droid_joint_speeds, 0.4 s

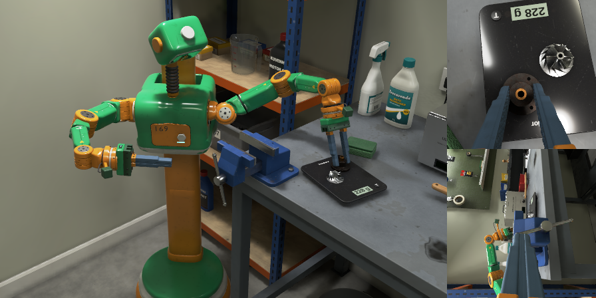R joints 105 20 -113 46 19 72 0, 456 48 1021, -8 99 -7, -1 -7 -100, 0. L joints 28 122 -29 67 -63 77 -4, 276 554 941, 38 22 -90, 51 -86 1, 31. Torso joints 632. Camera 1660 280 1765, -86 -6 -50, -7 100 1

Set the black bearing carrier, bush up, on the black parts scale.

[0.00, 0.00, 0.00, 0.00, 0.00, 0.00, 0.00, 1.00, -0.03, -0.01, 0.03, -0.03, 0.00, 0.01, -0.01, 0.41, 0.000]
